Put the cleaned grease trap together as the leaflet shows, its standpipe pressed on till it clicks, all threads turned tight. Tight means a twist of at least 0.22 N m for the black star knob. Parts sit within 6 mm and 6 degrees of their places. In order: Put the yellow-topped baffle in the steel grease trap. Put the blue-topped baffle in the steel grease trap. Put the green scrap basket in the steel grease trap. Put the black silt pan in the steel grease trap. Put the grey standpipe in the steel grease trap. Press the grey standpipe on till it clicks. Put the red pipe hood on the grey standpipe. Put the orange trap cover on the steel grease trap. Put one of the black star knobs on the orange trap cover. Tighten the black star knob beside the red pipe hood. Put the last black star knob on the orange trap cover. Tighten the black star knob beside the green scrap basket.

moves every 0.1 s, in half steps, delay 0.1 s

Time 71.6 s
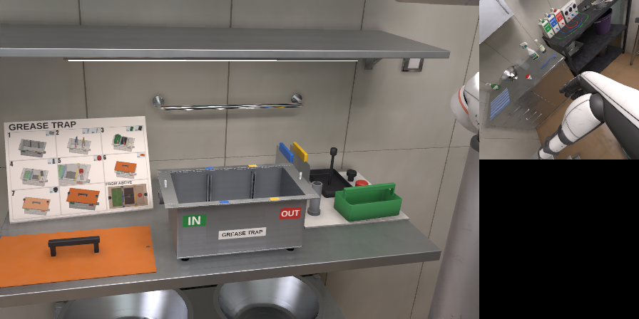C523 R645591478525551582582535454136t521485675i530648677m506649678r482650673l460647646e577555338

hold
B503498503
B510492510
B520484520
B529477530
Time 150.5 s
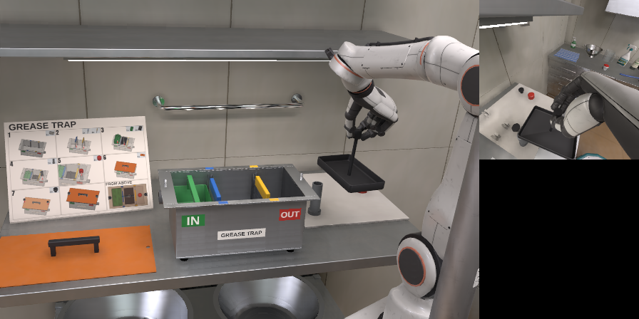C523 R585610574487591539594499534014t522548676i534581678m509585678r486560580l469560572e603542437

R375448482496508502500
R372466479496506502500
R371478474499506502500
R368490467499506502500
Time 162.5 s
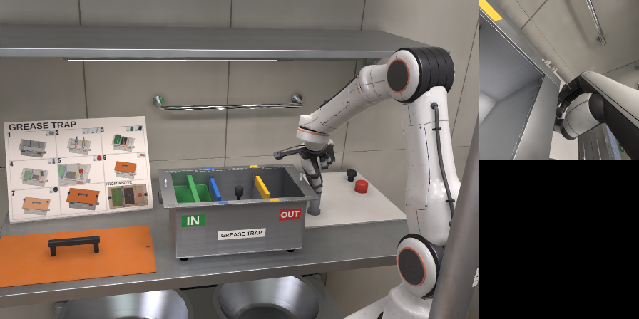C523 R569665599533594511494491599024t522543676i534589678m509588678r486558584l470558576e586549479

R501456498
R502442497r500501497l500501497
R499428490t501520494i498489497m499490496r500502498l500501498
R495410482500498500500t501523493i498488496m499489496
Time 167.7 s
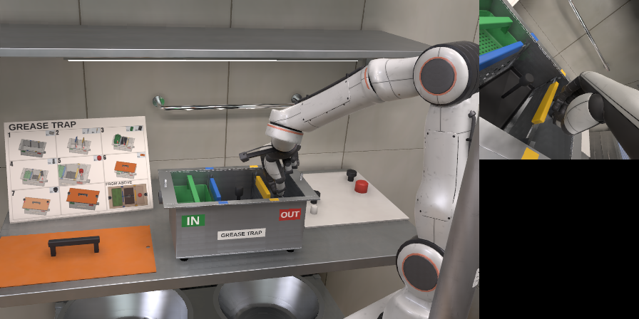C523 R536654562525596512478494597000t523560672i532580676m509580675r486558587l470557578e591542456

R503502499t498490505i501502503m500501503
Rt499493504i501501502m500500503
Rt499501502i501497501m500497501
Rt500506500i500494500m500495500
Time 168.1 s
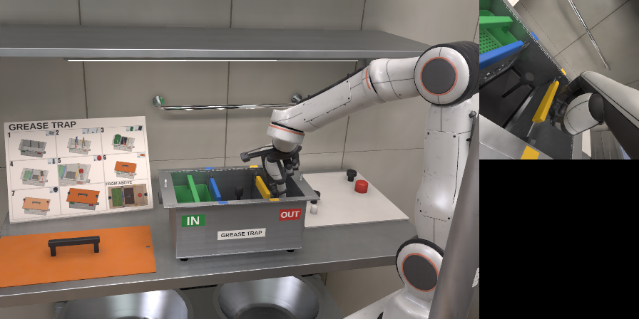C523 R536654562525596511478494597010t521550677i533582678m509581678r486557594l469556585e592542455

Rt500506500i500494500m500494500
Rt500506500i500493500m500495500
Rt500505500m500496500
Rt500507497i499495498m500497498r500500498l501500499
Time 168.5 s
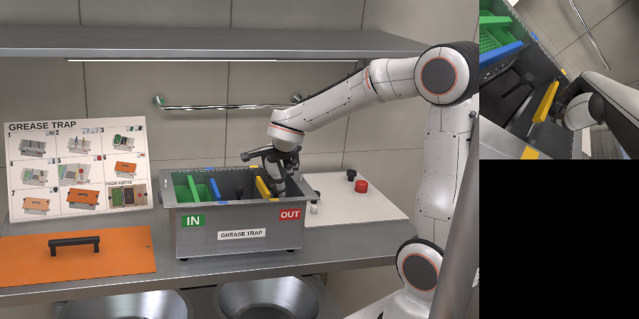C523 R536654562525596511478494597000t521558677i534574679m509575678r486557594l469556585e592542455

Rt501513495i498493497m500493497r500500496l501500496
Rt502518494i498491497m499491496r500500496
Rt501513496i499494498m499494498r500500496l501501496
Rt500504499i499498499m500498499r500500496l501501496
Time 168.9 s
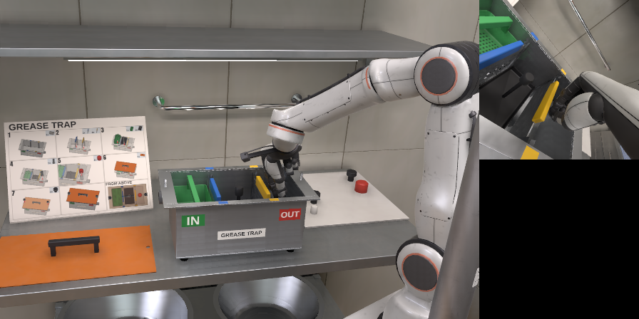C523 R536654562525596511478494597000t521561676i534572678m509572677r486557590l470556581e592542455

Rt500501500i499500500m500499500r500500496
Rm500499500r499501496l500501497
Rr499502498l500500499
Rt500501499m500500499r499501501l500500501
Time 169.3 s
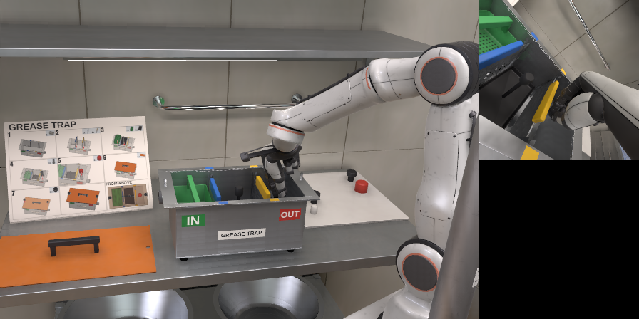C523 R536654562525596511478494597000t521559677i533574679m509573678r486558585l470557577e592542455

Rr500500504l500499503
Rt500502499m500499499l500499504
Rt501504499i500498499m500498499r500500502l500499502
R501504498r500501499l501500499
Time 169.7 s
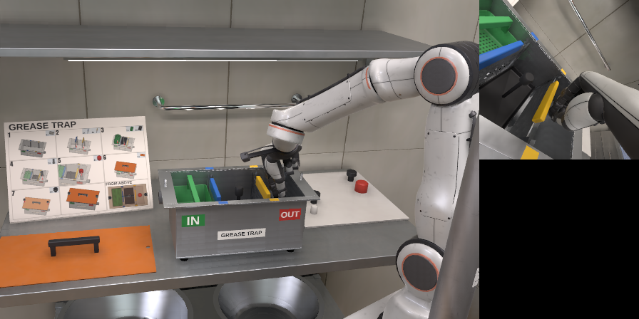C523 R536654562525596511478494597000t521559676i533573679m509573678r486558589l469556581e592542455

R501508498r500501498
R503512499r500501498l501501498
R502512501r500500498
R500514500t500506499i499497499m500497499r500500499
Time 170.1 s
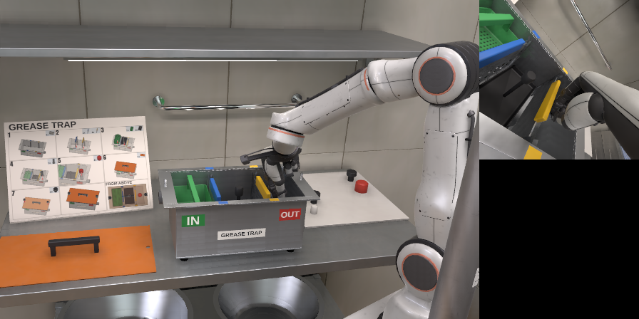C523 R536656562525596512478494597000t521560676i534573678m509573677r486559587l470557579e591543456

R501518498t501514495i498493497m499493497l500500499
R504524498t503522492i497489496m499489495r499501497l500500498
R503530499t503519492i498491496m499490495l500501497
R503534499t504521492i498490496m499490495r500501496l500501497
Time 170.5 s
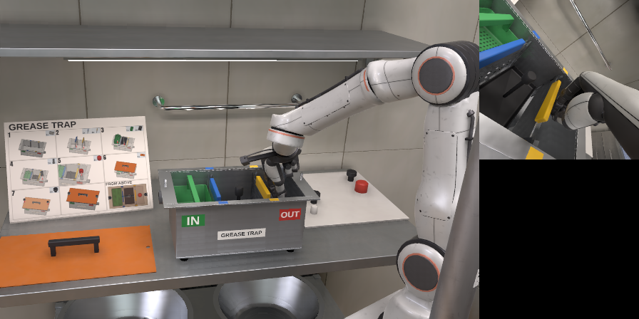C523 R536656562525596512478493597000t520561676i533571678m509573677r486559585l469557577e591542456

R504536498t503520493i498491497r500501497l500501497
R501536496t504523491i498491496m499489495r500501497
R501538496t504522491m499490495r500502498l500501498
R501540496t504517494i498494497m500492497r500501499
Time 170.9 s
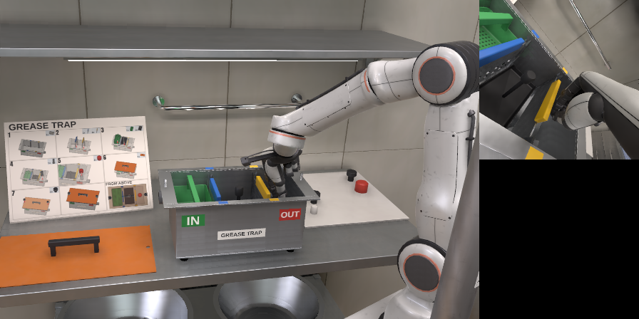C523 R536657562524596513479493597000t520561676i533570677m508572677r486560581l469559574e590543457

Rt504521492i498492497m500490496l501500500
Rt504523491i498491496m500489495r499500499l501500500
R502540494
Rt504520493i498492497m499491496
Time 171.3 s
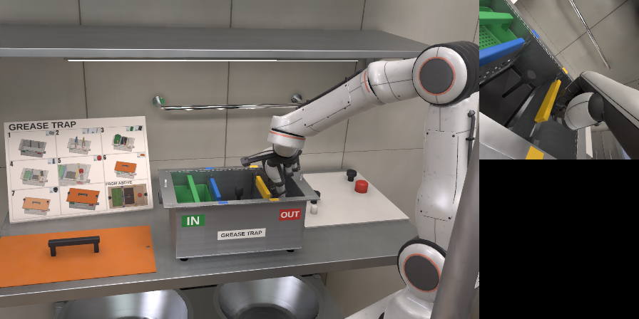C523 R536657562525596513479492597000t520561676i533571677m509572677r486561580l469559573e590543457

R502540494t504521492
R503540492m499490495
Rt504519493i498492497m499491496
R503542492
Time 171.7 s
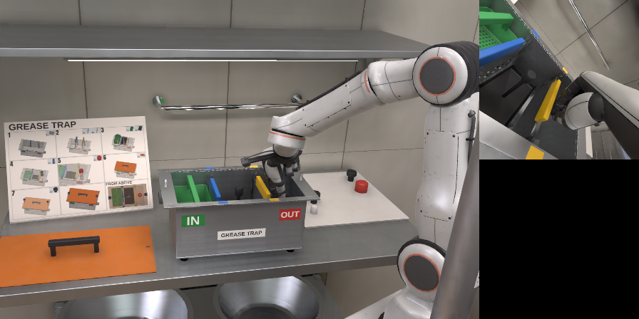C523 R536657562525596513478492597000t520562676i533571678m509573677r485561580l469559573e591543456

hold
hold
R503528495t504517494i499494497m500492497r500500501l501500501
R503514495t503503498i501506501m500502499r500500504l501498505
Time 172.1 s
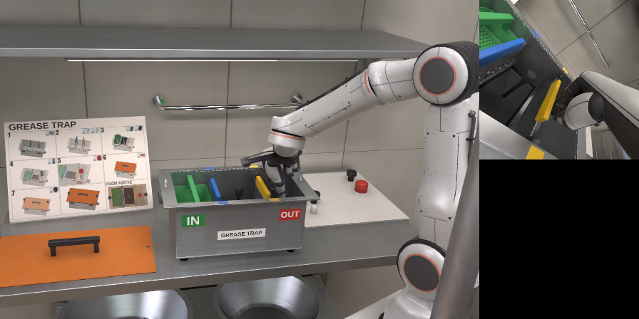C523 R536657562524596513478492597000t520562676i533571678m508573677r485561580l469559573e591543456

R502484497498500499500t502486501i501515501m500514501r500498505l502496506
R501452498t501494501i500504500m500503500r500497510l501498506
R499420502502498501500t500490502i500506500m500506501l500499503
R506412506502500501500t500491501i500507500m500506501r500499507l500500502
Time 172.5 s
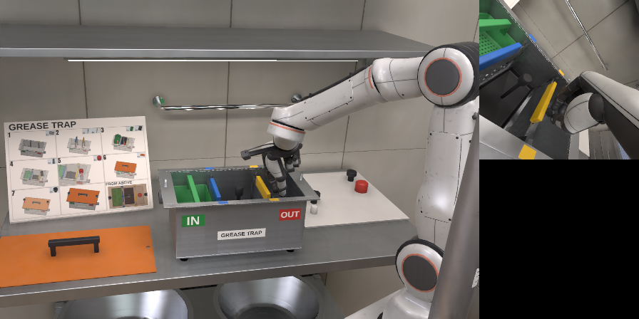C523 R536650562525596513478493597005t522554676i534580678m509581678r486558589l470556580e593542454

R528414526500506500500t500486500i500514500m500514500l500500502
R553426550500510500500t500483500i500517500m500517500l501500502
R575454572498514499500t500482500i500517500m500518500l501500502
R587486582499518497500t500486500i500514500m500513500l501500502
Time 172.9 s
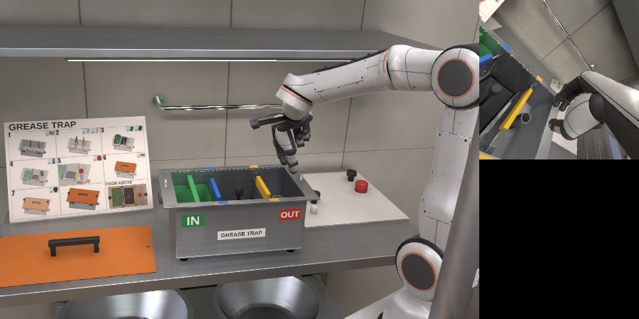C523 R546632571525596511484493599042t521535677i534598678m509599678r486557593l469556582e596542451

R590514589502522497500i500508500l501500502
R589528590504522498500
R584538590506522499500m500501500
R586542591507524497500l500500501
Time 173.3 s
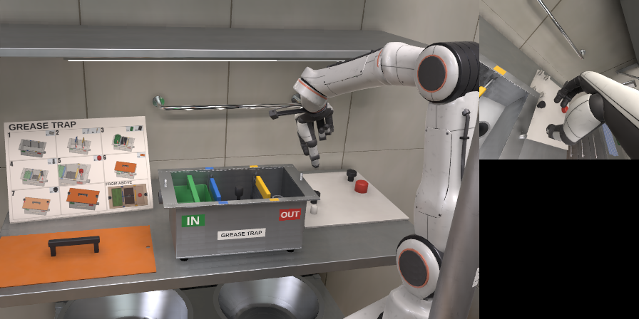C523 R562636588527596507498493600057t521527677i534606678m509606678r486557594l470556584e593543459

R586544591506524494500
R582540590505524496500
R582538593504524498500
R582536593504524498500
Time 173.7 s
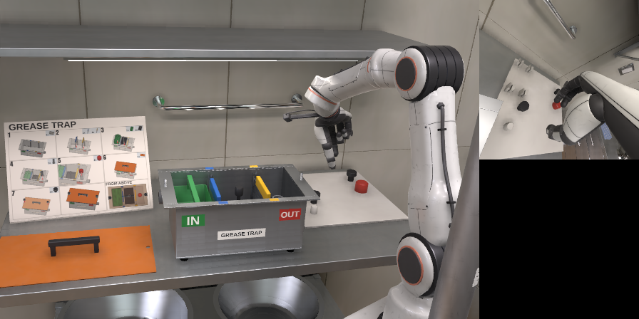C523 R580645608529596503516492598058t521527677i534606678m509606678r486557594l469556585e589547476

R584534594504524498500
R583534596502524497500
R581536595502522497500
R579540591502518497500
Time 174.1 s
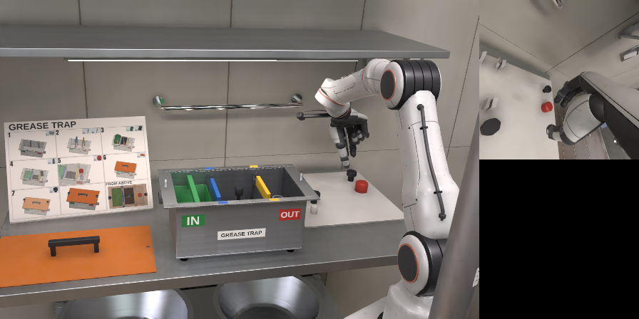C523 R601653631530595496536492593058t521527677i534606678m509606678r486557594l469556585e590562502

R572548577503516495500
R563554564505514496500
R541556539
R522548517504502498500
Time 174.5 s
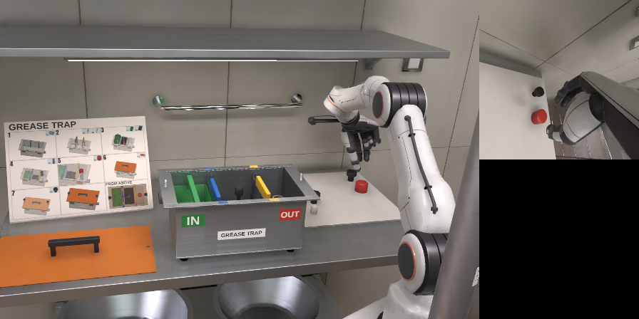C523 R613663644531595493544492589058t521527677i534606678m509606678r486557594l469556585e592574515

R508530503
hold
hold
hold
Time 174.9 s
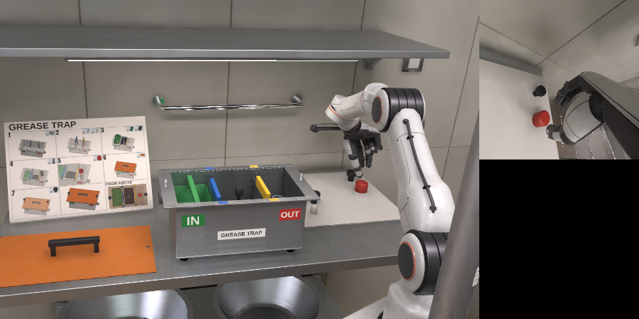C523 R615668645532595494544491589058t521527677i534606678m509606678r486557594l469556585e593578518

hold
hold
R497498498
hold
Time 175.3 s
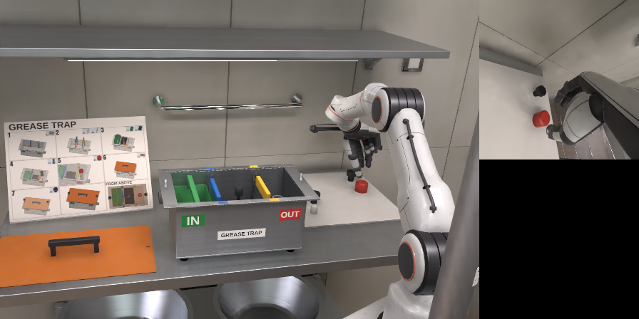C523 R615668645532595494544490589058t521527677i534606678m509606678r486557594l469556585e593578518

R498498496
hold
hold
hold
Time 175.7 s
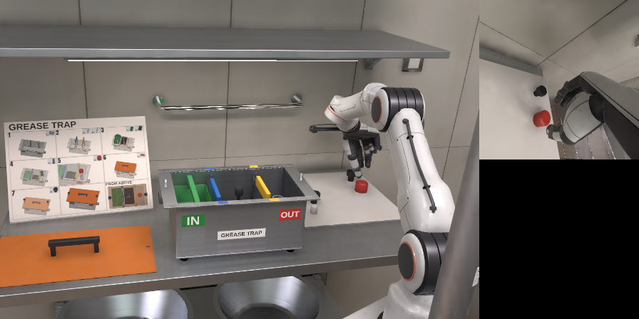C523 R615668645532595494544490589058t521527677i534606678m509606678r486557594l469556585e593577518

R504518498
R507538497
R509548497
R507544497t500503500i500497500m500497500
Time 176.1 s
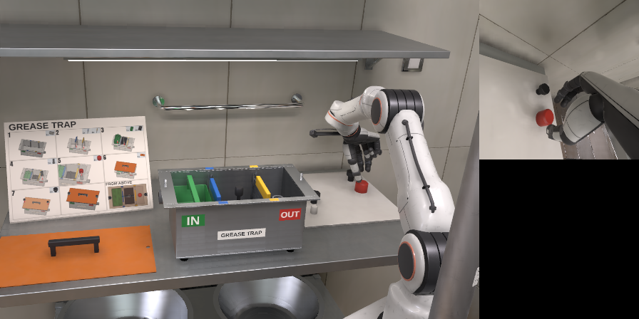C523 R616674645532595494544491589058t521527677i534606678m509606678r486557594l469556585e593579519

R505534496t500505500i500495500m500495500
R505526496t500505500i500495500m500495500
R504520498t500505500i500498500m500498500l501500499
R502514497t500501500i500498500m500498500l501500500
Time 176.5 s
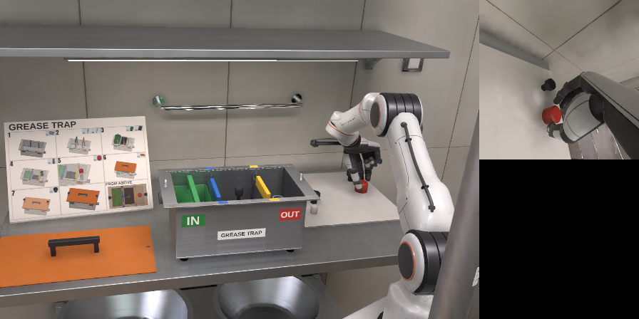C523 R617681644532595494544491589049t522532677i534601678m509601678r486557594l469556585e593581520

R502508497t500504500i500495500m500495500
R501502498t500505500
Ri500495500m500495500
Rt499500500i500499500m500495500
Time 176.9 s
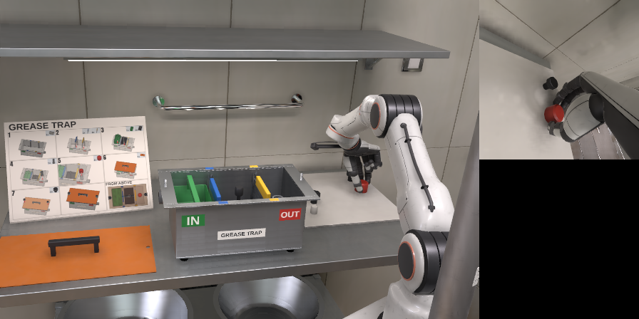C523 R617683644532595494544490589041t522535677i534597678m509597678r486557594l470556584e593582521

Rt500503499i500498499m500499499
Rt501511498i499495499m500497499r500500497l500500498
Rt502519496i499493499m500495498r500500496l501500496
R499498497t501514497i499494499r500500496
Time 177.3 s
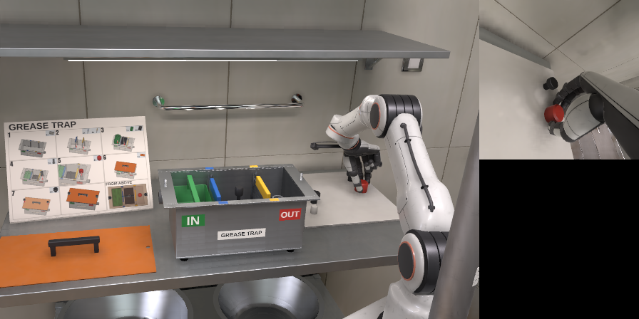C523 R617683644532595494544490589039t522536677i534597678m509596678r486557592l470556583e593582521

Rt501514497i499492498m500493498r500500496l501501496
Ri499491498r500500496l501501496
Rr500501496
Rt501515497r500501496l500501497
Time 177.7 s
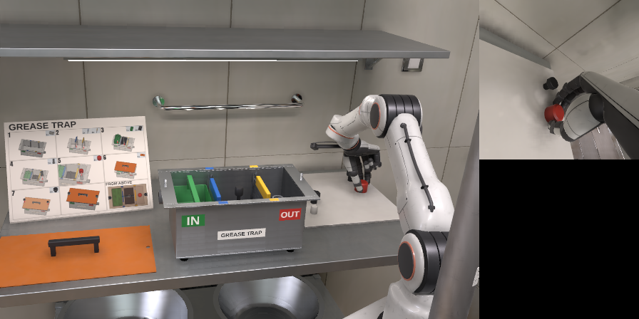C523 R617683644532595494544490589037t522537677i534596678m509595678r486557587l470557578e593582521

R499494497500502500500t501515496r500501496l500501497
R499480497i499491498m500493498r500501496l500501497
R498464496500500500500t501516496r500501496l500501497
R492442487500496500500
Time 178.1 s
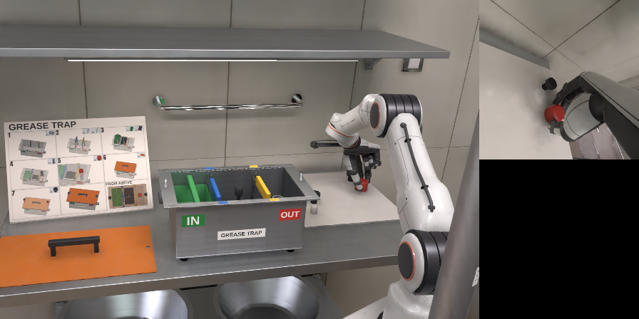C523 R617681644532595494545491589037t521537676i534596678m509595678r486558582l470558574e593582521

R482428473500494500500t501517496m499492497r499502498l500501498
R464420450500490500500t502518496i499490498
R448424430500486500500t502519495r499502499
R436430416500482500500r500502499
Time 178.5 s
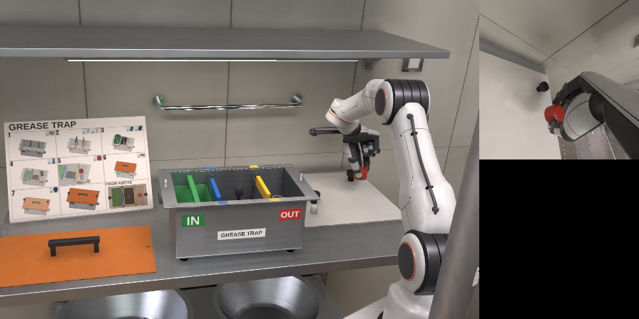C523 R612666637532595497539490591037t521537676i534596678m508595677r486560580l469559572e592572513

R429440412499478502500
R424448408497478501500
R421450409497478501500
R419454412496476502500
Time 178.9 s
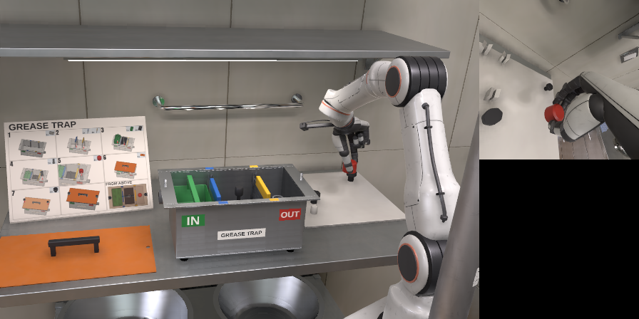C523 R596654619532595503524489596037t521538676i534596678m508595677r486561579l469559572e590555493

R418456417496476502500
R413456421496478502500
R410456423496478502500
R407458426496480502500
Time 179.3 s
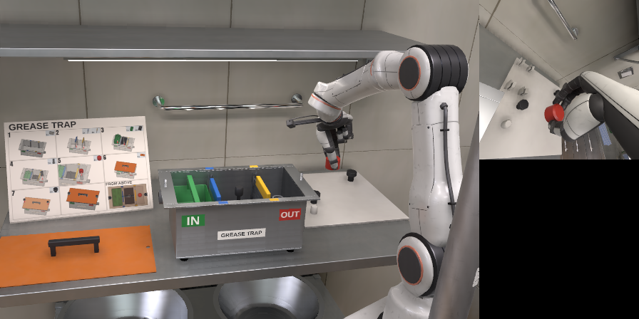C523 R578644603531595508507489599037t521538676i534596678m508595677r486561579l469559572e590547475

R405460427496480502500
R402462427497480501500
R403468428498482503500
R403480426498484503500t502518496i498489497
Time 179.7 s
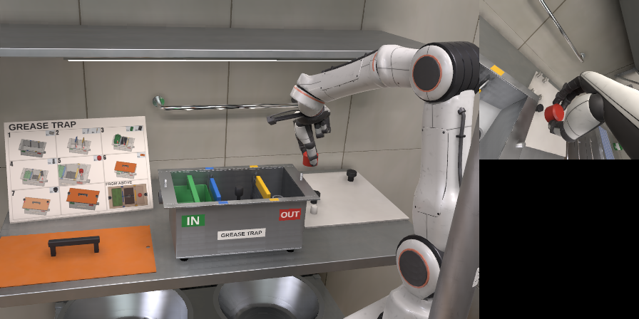C523 R557636587530595513492489599037t521538676i534596678m508595677r486561579l469559572e592543461

R406490421496486502500
R418508421496488502500
R435522428497490501500
R463532444497494501500
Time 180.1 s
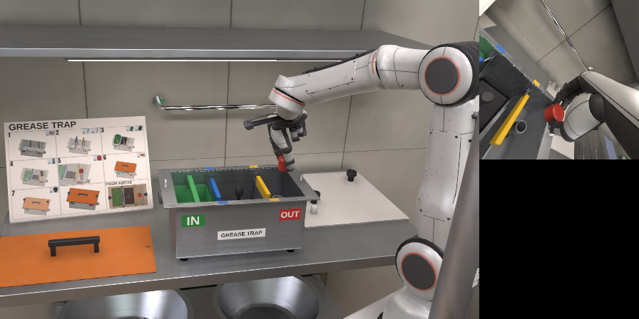C523 R538635571528595516482489598037t521537677i534596678m508595677r486561579l469559572e593542454

R482534459
R496522478498498503500
R498508492
hold
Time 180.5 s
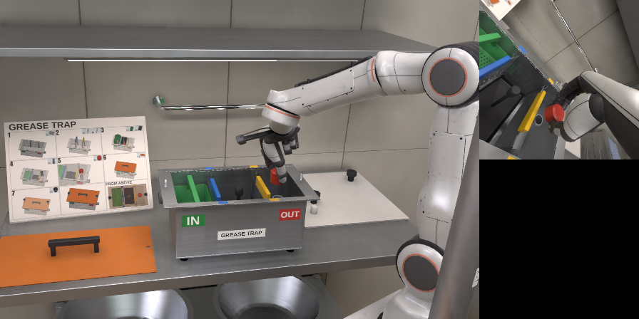C523 R534641564527595516479489597037t521537677i534596678m508595677r486561579l469559572e594542452

hold
hold
hold
R504500501
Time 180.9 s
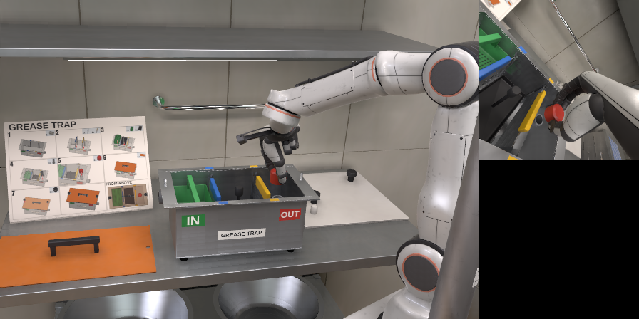C523 R534641564526595515480490597037t521537677i534596678m508595677r486561579l469559572e594542452

hold
hold
hold
R503510499498500499500
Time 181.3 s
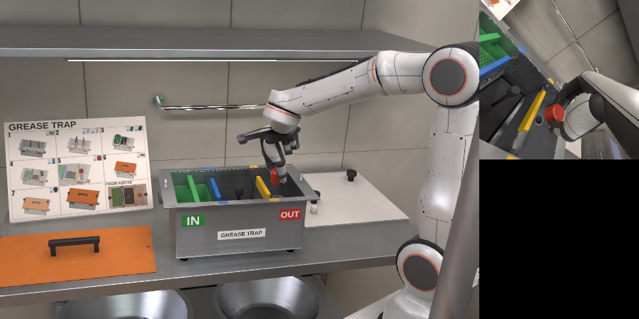C523 R534641564526595515480490597037t521537677i534596678m508595677r486561579l469559572e594542452

R506524499497500501500
R508536498
R509540497498500503500
R504538498
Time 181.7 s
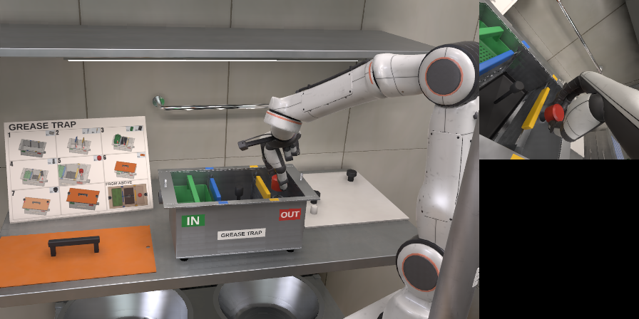C523 R535648564526596513480492598037t521537677i534596678m508595677r486561579l469559572e592542454

R503534499
R501530498
R503528499
R503526499
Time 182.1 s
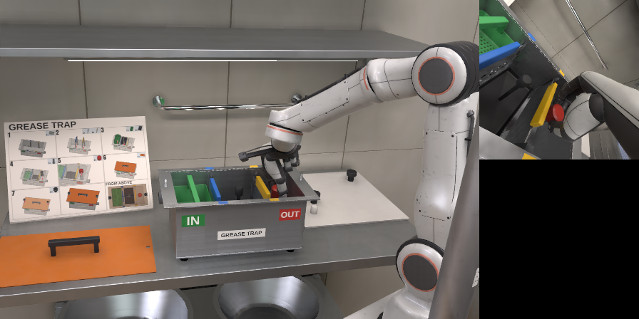C523 R536654564525596513480492598037t521537677i534596678m508595677r486561579l469559572e591543456

R503524499
R501518498
R501514498
hold
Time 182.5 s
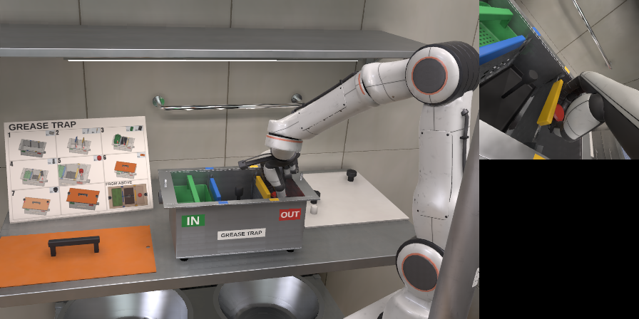C523 R536660564525596513480492598037t521537677i533596678m508594677r486561579l469559572e589543458

hold
Rt502514497i499492498m500495499
Rt500505499i500497499m500498499
R503498499t500499500i500501500m500501500
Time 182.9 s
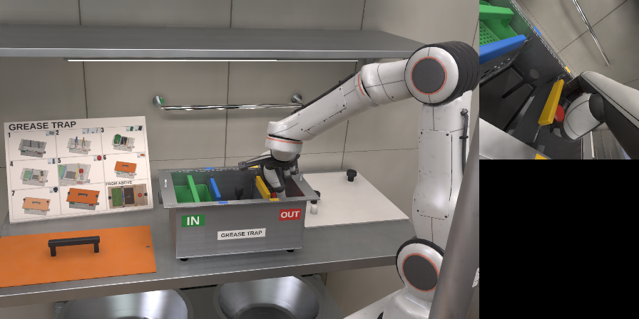C523 R536660564525596513480492598037t521537677i534596678m508595677r486561579l469559572e589543458

Rt500499500i500501500m500501500
Rt500498500i500502500m500502500
Rt500498500i500502500m500502500
Rt500497500i500503500m500503500
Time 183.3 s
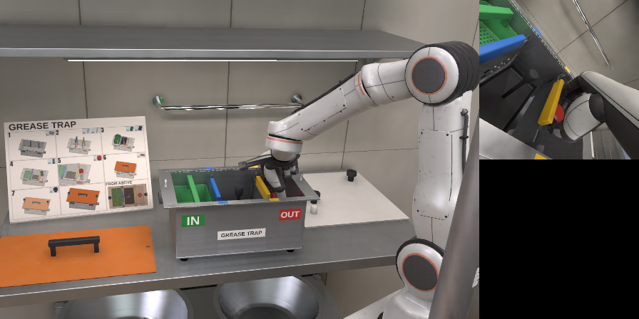C523 R536660564525596513480492598042t521535677i534598678m508597677r486561579l469559572e589543458

Rr500499501l500499501
R501494498i500501500m500502500r500498506l501498505
R501484498r500498505l501496506
R500468500m500501500r500498509l501498508
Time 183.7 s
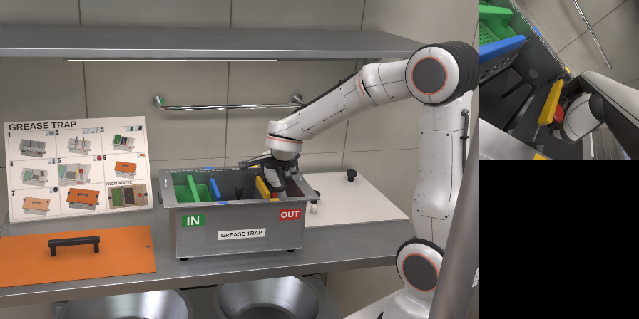C523 R536658563525596513480492598047t521532677i534601678m508600677r486559584l469557576e589543458

R502446501r500500506l501499504
R500426500t500504500i500497500m501498501r500498508l501500507
R497410498t500506500i500495500m501496501
R484406494i500495500m500496500
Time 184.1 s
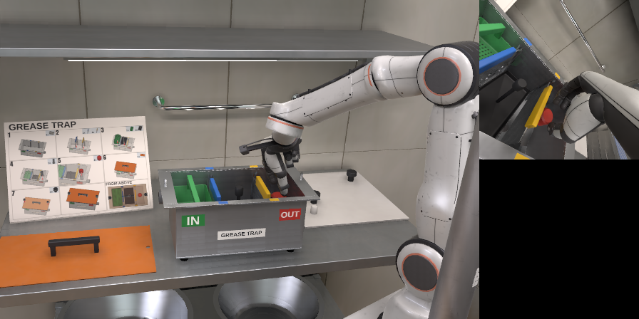C523 R535644564525596514480491598042t521535677i534598678m509598678r486557593l470555584e594542453

R444426487497500505500t500505500i500495500m500495500
R401454479495500511500t500504499i500498500m500497499r500500499l500500499
R377480476494498513500t500501500i500498500m500498500r500501500l500500499
R374496473494498513500t500504499i500497499m500498499
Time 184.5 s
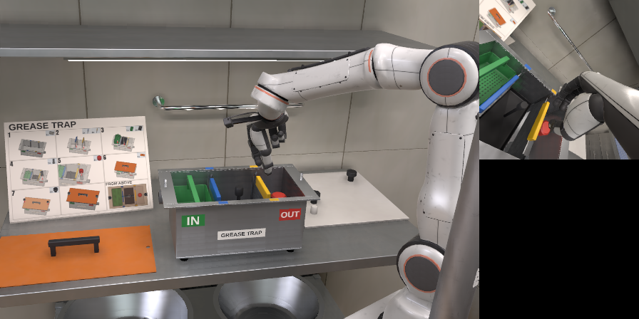C523 R520633561520597512480492598032t521540676i534594678m509594678r486557593l470555584e593542453

R376504473494498516500t501509498i499495499m500495499r500501496l501501497
R376506473493498517500t500499500i500500501m500500501r500500501l500500501
R374506473494498520500i500502501m500501501
R374508473493498522500
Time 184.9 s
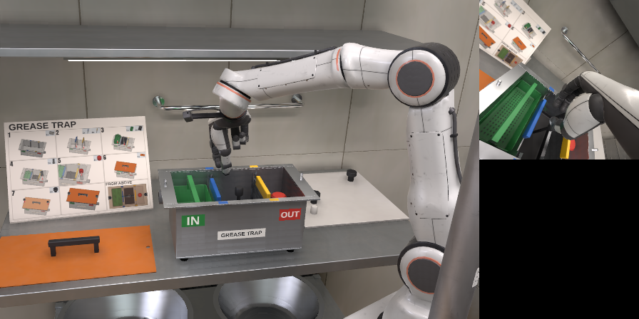C523 R488634554508599507480495598029t521542676i534592678m509592678r486557593l469555584e578545461

R377510471493498522500
R377512471493498522500l501500500
R379516472494498523500
R377522471493496524500
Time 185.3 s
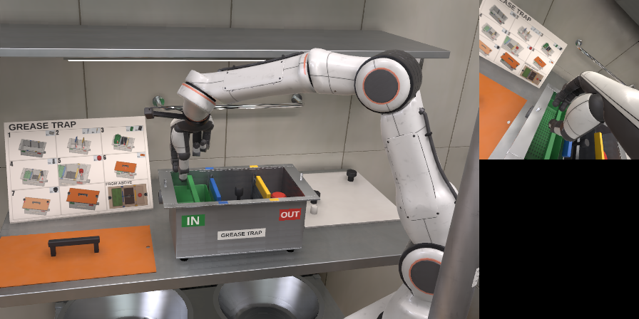C523 R464636549496600503479497598032t521540676i534593678m509593678r486557594l470555585e568549465

R380532468493496524500
R387538468492498523500
R388544466493498522500
R386546465493498522500
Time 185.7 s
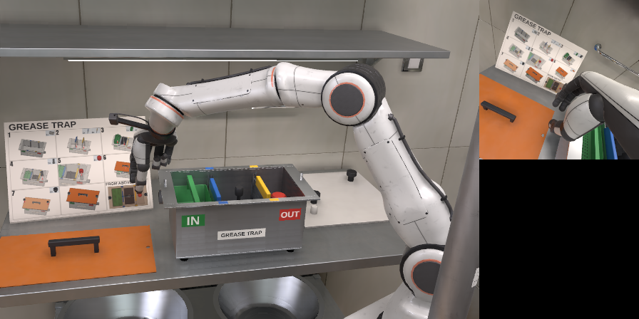C523 R437643542482598497478499597032t521540676i534593678m509593678r486557594l470555585e554557468

R386552465494500523500
R391556468496500521500
R406562471496498517500
R422564477496498514500
